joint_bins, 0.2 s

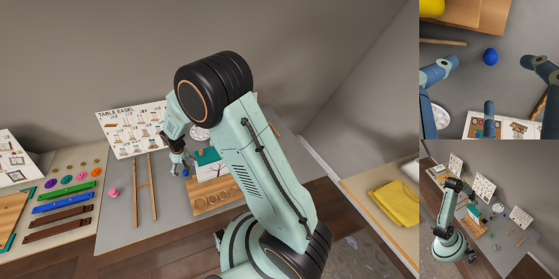R joints -28 37 110 -5 31 -41, 408 220 891, -2 -2 -100, 28 96 -2, 96, tips 0 -56 146, 49 28 146, -49 28 147. Torso joints 318. Base. Head -17 53. Camera 40 188 1562, 58 -18 -79, -30 -96 0

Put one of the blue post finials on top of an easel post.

128 140 129 125 114 127 173 128 128 128 128 128 128 128 128 128 128 128 128 128 128 128
